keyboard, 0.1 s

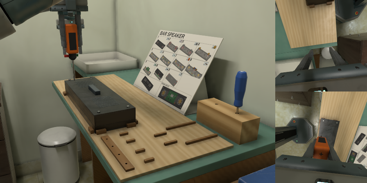R -250 128 984, -1 100 -1, 90 1 44, 42. L -337 215 1333, 0 100 0, -90 0 -44, 70. Base. Camera 1167, 0 31 95, 100 1 0

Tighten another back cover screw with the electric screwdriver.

R> a9 w18 x17
